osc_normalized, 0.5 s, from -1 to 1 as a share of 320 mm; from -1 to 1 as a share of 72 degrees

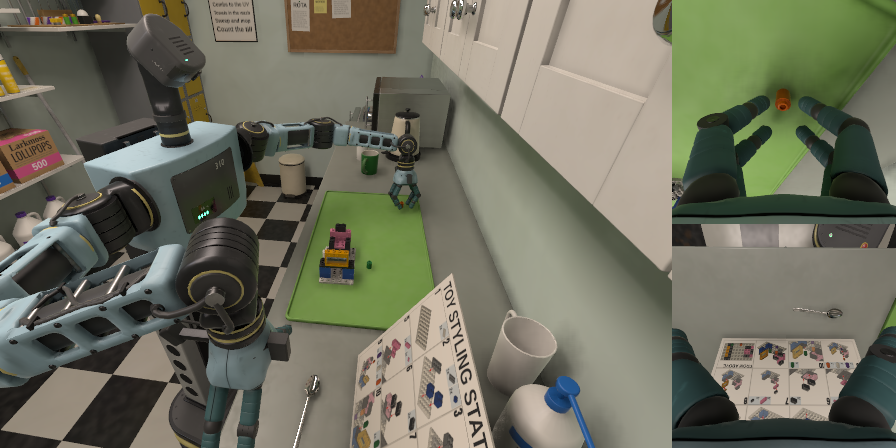R 466 -350 223, 0 0 -100, -25 97 0, 112, tips 19 -95 113, 19 94 113, -19 94 113, -19 -94 113. L 492 553 31, 9 -14 -99, 85 53 0, 28, tips 18 22 131, 19 -22 131, -19 -21 131, -19 22 131. Base. Camera 646 -520 636, -31 77 -55, 93 37 0

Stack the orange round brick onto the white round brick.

[0.000, 0.000, 0.000, 0.000, 0.000, 0.000, -1.00, 0.000, 0.000, 0.000, 0.000, 0.000, 0.000, 0.000, 0.000, 0.000, 0.000, 0.000, 0.000, 0.000, 0.000, 0.000, 0.000, 0.000, 0.000, 0.68, 0.000, -0.012, 0.003, 0.000, 0.019, 0.000, 0.000, 0.011, 0.004, 0.000, -0.021, -0.003, 0.000, 0.000, 0.000]
